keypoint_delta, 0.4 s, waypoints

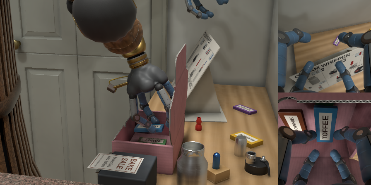R 67 415 1030, 36 93 -9, 80 -26 53, 51, tips 0 -38 179, 39 1 179, 0 33 177, -33 0 177. L 294 124 1498, 63 71 -31, 15 -50 -85, 90, tips 0 55 179, 55 0 178, 0 -54 178, -54 0 178. Base. Camera 494, 0 30 95, 100 0 0

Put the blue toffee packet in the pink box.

R500536500504498502497501498t500504499i495496499m500500500r500500500 L500500500500500500500500500t500500500i500500500m500500500r500500500
